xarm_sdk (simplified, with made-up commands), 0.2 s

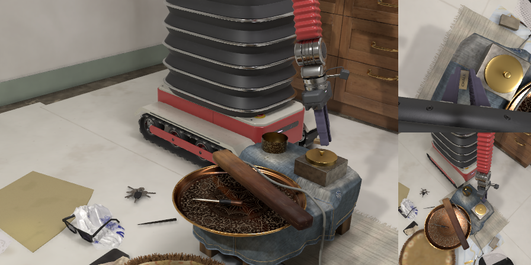R 606 -216 296, 25 8 -96, 33 -95 0, 18. Camera 1366 -1481 981, -65 63 -42, 69 72 0
arm.set_servo_cartesian([606.3, -216.0, 295.8, 179.9, -15.3, 19.0])
arm.set_gripper_position(122)

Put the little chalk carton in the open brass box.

arm.set_servo_cartesian([575.7, -224.3, 308.5, 180.4, -15.1, 16.4])
arm.set_gripper_position(107)
